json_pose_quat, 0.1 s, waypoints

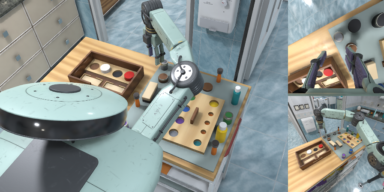R 794 158 104, 0 0 -100, -44 -90 0, 57. Base. Camera -87 -342 997, 55 36 -75, 48 -88 -8
{"arm": {"position": [0.794, 0.158, 0.104], "rotation": [0.002, -0.975, 0.224, 0.001], "gripper": 0.057}, "base": [0.000, 0.000, 0.000]}

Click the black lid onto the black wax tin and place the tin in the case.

{"arm": {"position": [0.827, 0.084, 0.085], "rotation": [0.000, -0.931, 0.366, 0.000]}, "base": [0.001, 0.000, 0.000]}
